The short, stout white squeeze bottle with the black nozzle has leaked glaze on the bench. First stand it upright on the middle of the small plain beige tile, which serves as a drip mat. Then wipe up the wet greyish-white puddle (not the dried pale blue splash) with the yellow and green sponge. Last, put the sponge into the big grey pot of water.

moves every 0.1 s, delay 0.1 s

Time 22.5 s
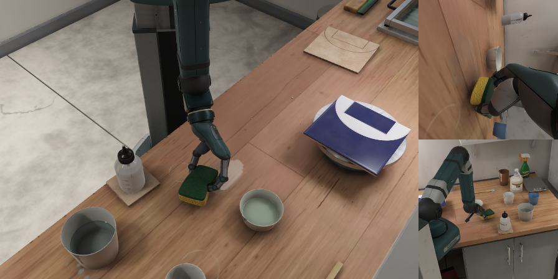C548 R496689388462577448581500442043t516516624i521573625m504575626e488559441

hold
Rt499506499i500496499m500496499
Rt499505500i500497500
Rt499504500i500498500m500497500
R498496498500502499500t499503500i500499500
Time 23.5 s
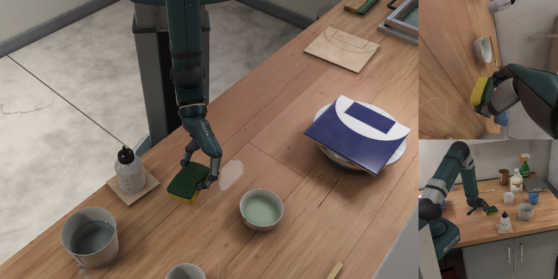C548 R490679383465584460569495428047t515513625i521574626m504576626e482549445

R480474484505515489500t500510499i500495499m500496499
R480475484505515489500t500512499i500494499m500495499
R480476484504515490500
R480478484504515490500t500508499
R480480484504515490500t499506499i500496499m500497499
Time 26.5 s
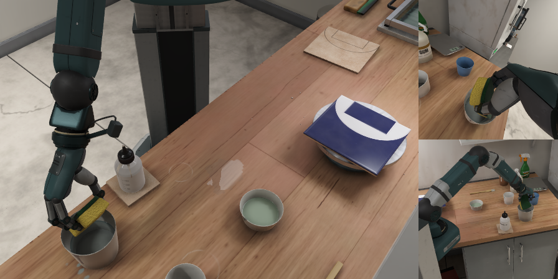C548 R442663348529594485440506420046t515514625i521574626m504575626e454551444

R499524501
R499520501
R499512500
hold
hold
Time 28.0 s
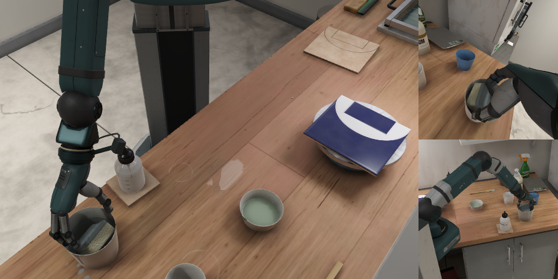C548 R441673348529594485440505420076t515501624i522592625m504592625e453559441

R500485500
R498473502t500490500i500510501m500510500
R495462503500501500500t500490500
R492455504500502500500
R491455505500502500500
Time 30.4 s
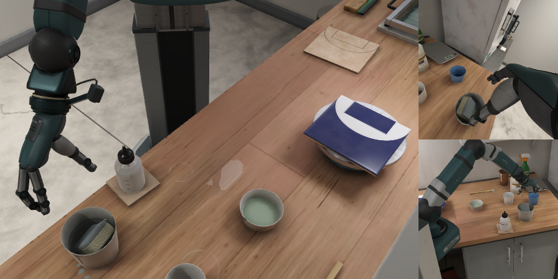C548 R436643350529594483438505422095t515492624i522600626m504601625e453539452

done
